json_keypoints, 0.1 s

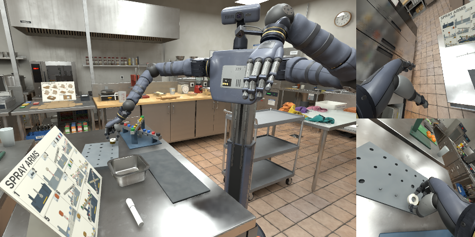R 453 -591 970, 0 1 -100, 71 -70 -1, 16, tips 16 26 124, 15 69 125, 7 44 63, -10 41 57, -22 41 52. L 565 237 1327, 0 0 -100, -100 0 0, 96, tips 15 12 123, 21 -106 124, 4 -106 125, -13 -107 122, -28 -104 102. Base. Camera 1100 383 1392, -77 -58 -26, -60 80 1
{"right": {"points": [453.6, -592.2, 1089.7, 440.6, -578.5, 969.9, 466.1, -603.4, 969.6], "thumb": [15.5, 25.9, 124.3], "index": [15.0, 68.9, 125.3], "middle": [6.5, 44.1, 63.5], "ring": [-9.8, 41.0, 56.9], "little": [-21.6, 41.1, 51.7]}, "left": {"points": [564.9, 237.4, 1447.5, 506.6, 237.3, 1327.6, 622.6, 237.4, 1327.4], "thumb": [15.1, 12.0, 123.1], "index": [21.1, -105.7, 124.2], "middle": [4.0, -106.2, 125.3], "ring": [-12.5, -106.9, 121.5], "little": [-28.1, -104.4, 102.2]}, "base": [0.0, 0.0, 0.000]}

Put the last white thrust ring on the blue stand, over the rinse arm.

{"right": {"points": [412.7, -592.5, 1117.0, 405.6, -583.5, 997.1, 419.5, -599.0, 996.9], "thumb": [17.0, 40.1, 121.0], "index": [17.0, 54.3, 121.7], "middle": [6.5, 44.0, 63.4], "ring": [-10.3, 42.3, 56.2], "little": [-21.2, 41.0, 51.6]}, "left": {"points": [563.4, 237.3, 1448.1, 505.3, 237.3, 1328.1, 621.3, 237.3, 1328.0]}, "base": [-0.2, 0.0, 0.000]}
